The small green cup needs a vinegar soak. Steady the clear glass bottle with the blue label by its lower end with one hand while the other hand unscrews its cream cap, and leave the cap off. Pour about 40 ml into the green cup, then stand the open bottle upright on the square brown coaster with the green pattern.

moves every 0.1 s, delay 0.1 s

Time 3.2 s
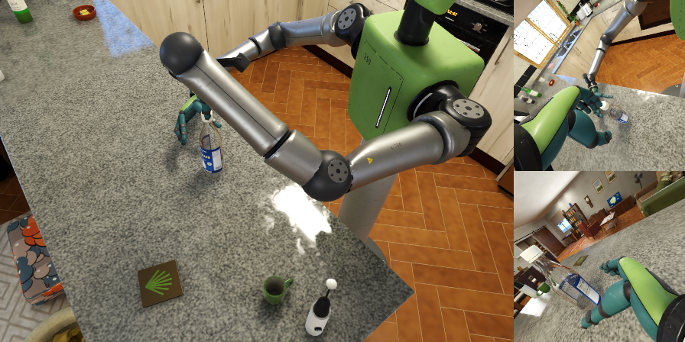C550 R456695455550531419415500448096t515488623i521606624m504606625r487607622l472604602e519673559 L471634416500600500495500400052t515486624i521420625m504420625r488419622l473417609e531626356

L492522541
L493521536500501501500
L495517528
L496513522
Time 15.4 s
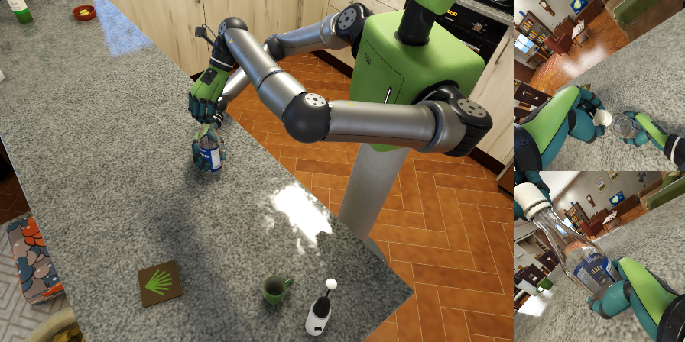C550 R468704432550531419415499448033t519523622i521570623m504571624r487578622l473586610e516680551 L464660437499600500558500581021t509471624i522433625m504438625r488439622l472438609e524615382

L500503500500490499500
Lt506482495i498511497m500501500
hold
L499500500500500500500
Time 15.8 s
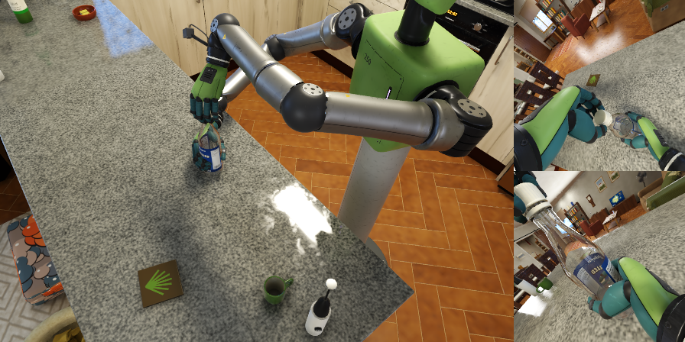C550 R468704432550531419415499448033t519523622i521570623m504571624r487578622l473585610e516680551 L464660437499600500544500590022t510472624i522433625m504437625r488439622l472438609e523615389

Lt507482495
hold
hold
hold
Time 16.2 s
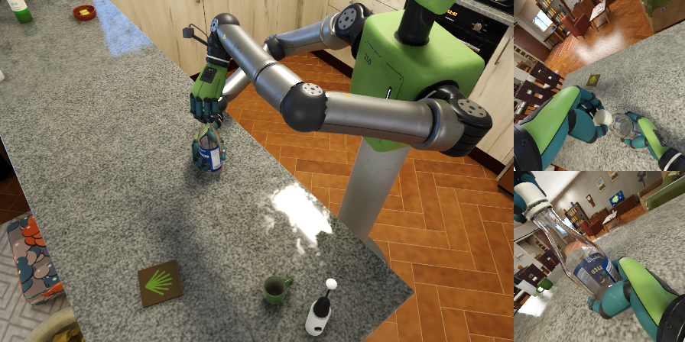C550 R468704432550531419415499448033t519523622i521570623m504571624r487578622l473585610e516680551 L464660437499600500544500590022t512472624i521433625m504437625r488439622l472438609e523615389

hold
hold
hold
Lt506483495i499511497
L499502500500501499500t503492498i499505499m500501500
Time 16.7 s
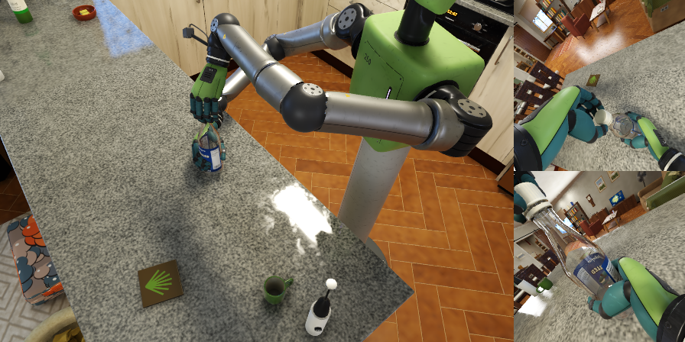C550 R468704432550531419415499447033t519523622i521570623m504571624r487578622l473585610e516680551 L464660437499600500544500590022t513472624i521433625m504437625r488439622l472438609e523615389

Rt500542484i500477494m500491497l500499500 L499503500500502499500t499500500i500500499m500499500
L500503500500503499500t499501500i500499500r500499500l500499500
L500502499500503500500t500501500i500498500m500498500r500498500l500498500
L499502499500503500500t500501500i500497501m500497500r500497500l500497500
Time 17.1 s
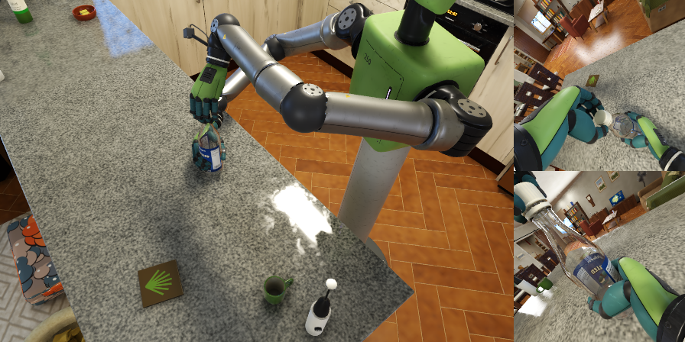C550 R468704432550531419415499448033t519522622i522570623m504571624r488578622l473585610e516680551 L464660437500600500546500589026t512475625i521432625m504436625r488439622l472438609e523615388

L499501500500506500500t500502500i500496500m500496500r500496500l500496500
L499501501500520500500t501507499i500491500m500490500r500488500l500488500
L500500500500536500500t502508499i500493500m500490500r500488500l500487500
L500499499500544500500t502506500i500497500r500490500e509497459
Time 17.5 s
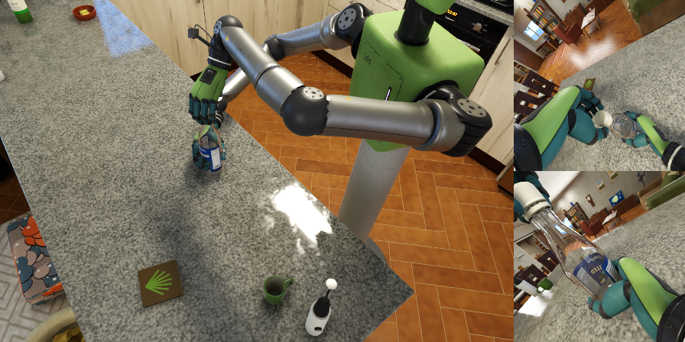C550 R468704433550530419415499448033t519522622i522570623m504571625r488578622l473585609e516680551 L464661437500600500559500581034t512478625i521427625m504431625r488433622l472432609e524615384

L500499500500546500500t502502500e511499458
L500499501501546500500t501499500e511505460
L500500500501546500500e511511462
L500500500501545500500e511514466
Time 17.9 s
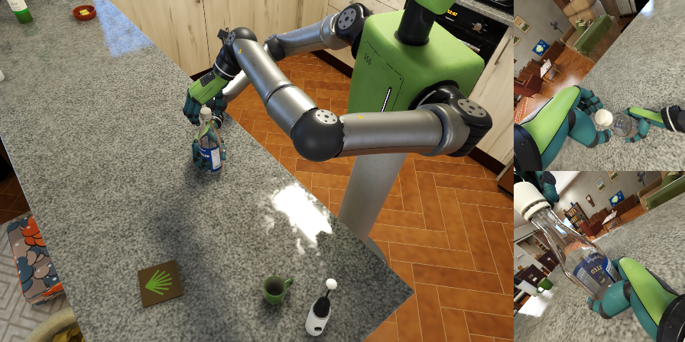C550 R468704433550530419415499448033t519522622i522570623m504571625r488578622l473585609e517680551 L464660437500600499596500527045t515484624i521424625m503424625r488424622l472422609e528615367

L500499500501545500500e510517472
L500499500501546500500e508519478
L499499500501546500500
L499500500501546500500
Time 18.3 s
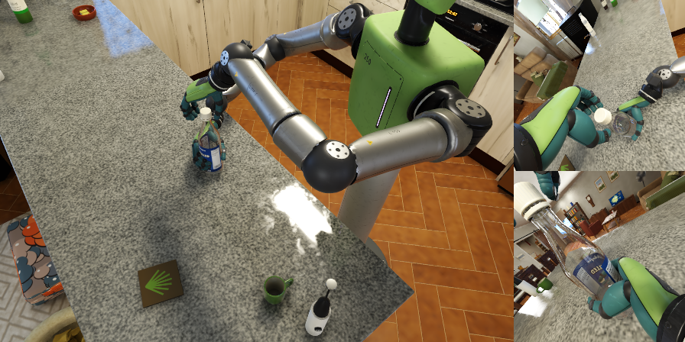C550 R468704432550530419415499448033t519522622i522570623m504571625r488578622l473585609e517680551 L465660437500600499592499460044t515483624i521424625m503424625r488423622l472422609e532621355

L499500500501545500500
L499499500501545500500
L498499500501546500500
Ri498479495r501492498l500498500 L499500500501547500500
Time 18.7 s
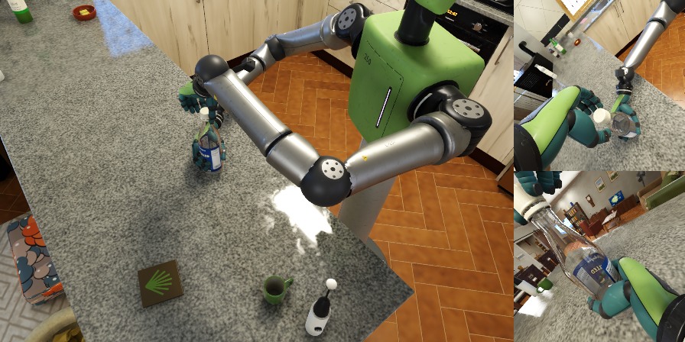C550 R468704432550530419415499448033t519523622i522570623m504571625r488578622l473585609e517680551 L464660437500600499546499411044t515483624i521424625m503424625r488423622l472422609e531631356

L499501500500543500500
L499500501500527500500
L499500501500510500500
L500500499e500496500
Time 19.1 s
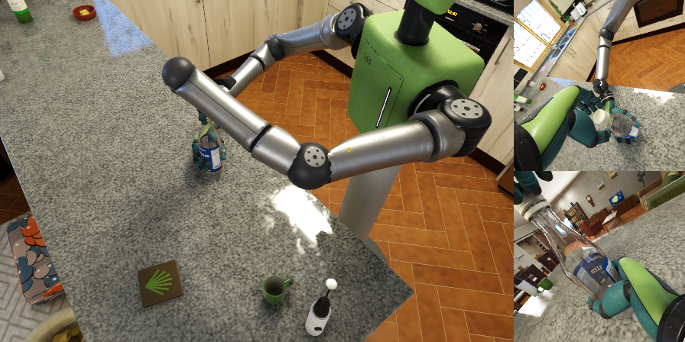C550 R468704433550530419415499448033t519523622i522570623m504571625r488579621l473584609e517680551 L464660437500600500491500400044t515483624i521424625m503424625r488423622l472422609e525634368

hold
hold
L499501500500499500500t500497500i500503500m501502500r500503500l501503500
L499501500500498500500t500495500i500505500m501505500r500505500l501506500
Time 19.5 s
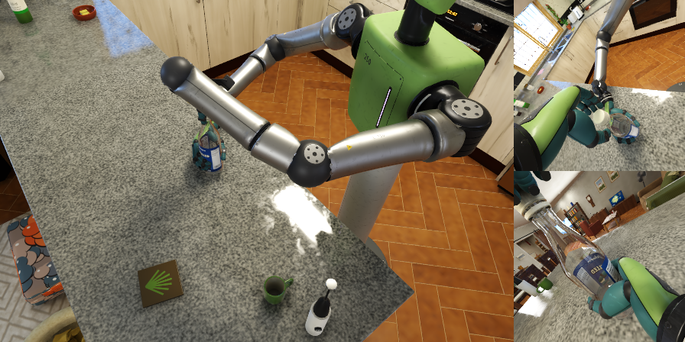C550 R468704432550531419415499448033t519523622i522570623m504571625r488578621l473584609e517680551 L465660437500600500489500401044t515483624i521424625m503424625r488423622l472422609e525633368

L499500500500498500500i500505500r500505500
L500500500500498500500t500496500i500505500m500504500r500505500l500505500
Lt500497500i500502500m500504500r500505500l500505500
L499500500500499500500t500497500i500499500m500504500r500505500l500505500
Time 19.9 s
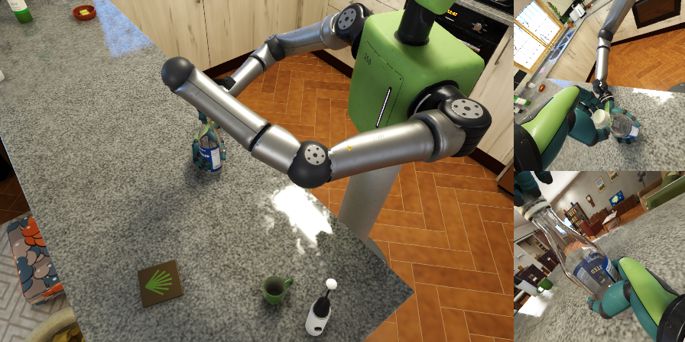C550 R468704432550531419415499448033t519523622i522570623m504571625r488578621l473584609e517680551 L464660437500600500492500400035t515478624i521429625m504428625r488429622l473428609e525633368

L499500500500498500500t500497500i500499500m500499500r500505500l500505500
Lt500497500m500499500r500505500l500505500
L499501499500498500500t500496500r500505500l500505500
L499501500500495500500r500505500l500505500
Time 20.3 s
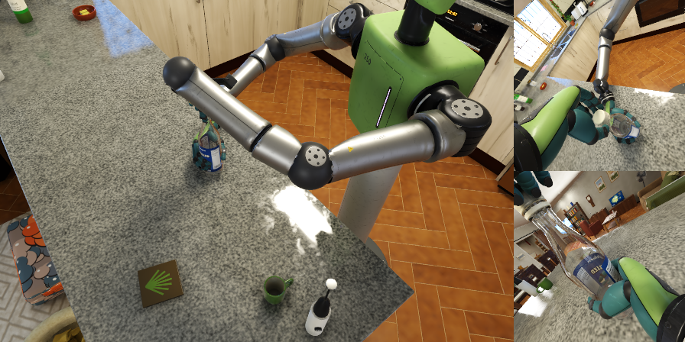C550 R468704432550531419415499448033t519523622i522570623m504571625r488578621l473584609e517680551 L464660437500600500494500400032t515475624i521428626m504429625r488435622l473434609e526633367

L500500500499480500500t500496500r500506500l500505500
L500500499499464500500t500497500r500506500l500505500
L500500499500456500500t500496500r500506500l500505500e514488469
L500499500501455500500t500496500r500506500l500505500e513480476
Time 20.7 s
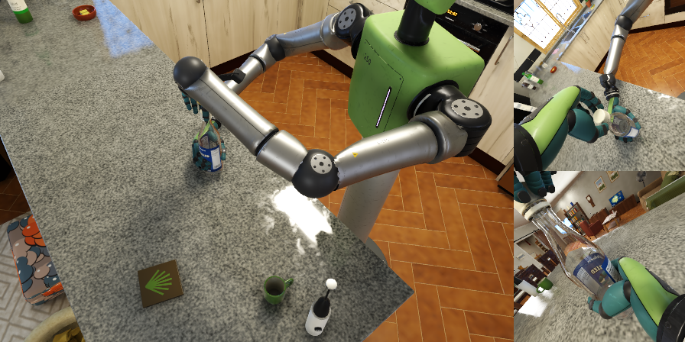C550 R468704432550531419415499448033t519523622i522570623m504571625r488578621l473584609e517680551 L464660437500600499523499403028t515471624i521428626m504428625r488442622l472441609e528633360

L500499501500455500500t501498499i500504499m500501499r500490500l500491500
L500500501500454500500t501492497i499508498m500503499l500488500
L499500500500454500500t502486496i499511498m500505499
L499499500501454500500t502484495
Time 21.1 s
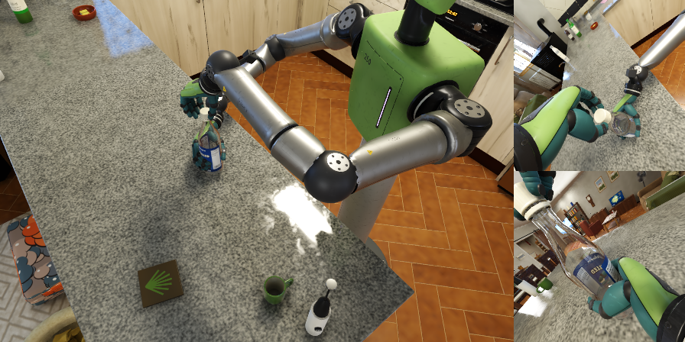C550 R468704432550531419415499448033t519523622i522570623m504571625r488578621l473584609e517680551 L465660437500600499579499438026t515470624i522428625m504429625r487438622l472436609e533623353

L499499500500453500500
L499500500500453500500t502484495i499511498m500504499r500501500l500501500e492478528
L498500500500454500500e490480534
L498499500499454499500t502487497i499509498m500503499e489486538
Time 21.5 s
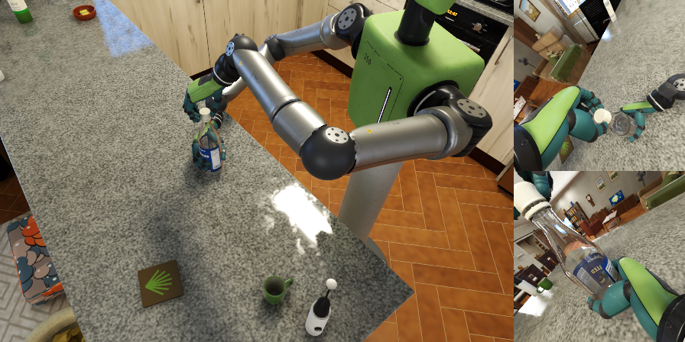C550 R468704432550531419415499448033t520523622i522570623m504571625r488578621l473584609e516680551 L465659437500600500600500502024t515469624i521429626m504430625r488434622l472432609e530614361

L499499500499454499500t502485496i499510498m500503499e489492541
L499500500499454500500t502484495e490496543
L499499499499454500500e491500543
L499499500500458499500e493503540
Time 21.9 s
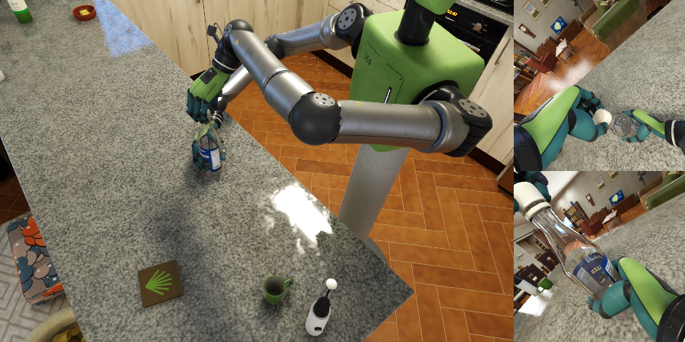C550 R468704432550531419415500447033t520523622i522570623m504571625r488578621l473584609e516680551 L464659437500600500576500565025t515469624i521429626m504431625r488435622l472433609e526610378

L499500500500473499500
hold
hold
L499500499500500500500
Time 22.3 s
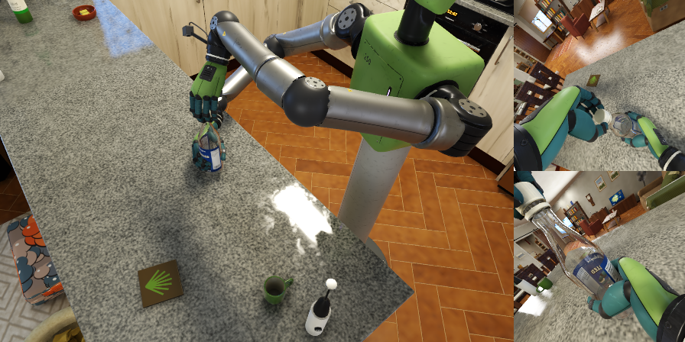C550 R468704432550531419415499447033t520523622i522570623m504571625r488578621l473584609e516680551 L464659437500600500544500590024t515469624i521429626m504431625r488435622l472433609e524612389

Rt498541484i498477494l501498500
Lt502488496i499507498
L499500499500501500500t501496499i500503500m500501500
L499500499500502500500t500501500i500499500m500499500r500499500l500499500
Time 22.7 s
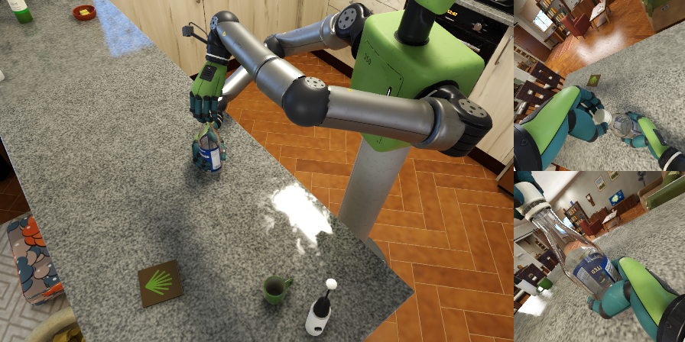C550 R468704432550531419415499447033t520523622i521570623m504571625r488578621l473584609e516680551 L464659437500600500544500590025t515469624i521429626m504431625r488435622l472433609e524612389

Rl500497500 L499500499500503499500t500501500i500498500m500498500r500498500l500498500
L499500500500503499500t500501500i500497500m500497500r500497500l500497500
L500500500500503500500t500500499i500497500m500497500r500497500l500497500
L500501500500506500500t499505500i500495500m500494500r500493500l500493500
